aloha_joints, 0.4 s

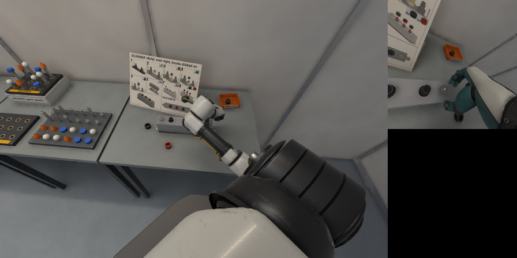R joints 0 25 105 -12 -97 76, 375 -454 925, 0 -1 -100, 22 -97 1, 43, tips 14 17 124, 24 76 125, 7 76 125, -10 40 66, -22 39 60. Torso joints 444. Base. Head -41 53. Camera 48 -53 1539, 45 -40 -80, -66 -75 0
[0.002, 0.441, 1.839, -0.203, -1.701, 1.335, 0.45, 0.014, 0.017, 0.124, 0.024, 0.076, 0.125, 0.007, 0.076, 0.125, -0.010, 0.040, 0.066, -0.022, 0.039, 0.060, 0.444, 0.000, 0.000, 0.000, -0.719, 0.921]

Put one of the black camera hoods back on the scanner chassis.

[-0.355, 0.618, 2.050, -0.082, -1.636, 1.577, 0.45, 0.015, 0.017, 0.124, 0.024, 0.077, 0.125, 0.007, 0.076, 0.125, -0.010, 0.041, 0.066, -0.022, 0.039, 0.060, 0.444, 0.000, 0.000, 0.000, -0.719, 0.920]
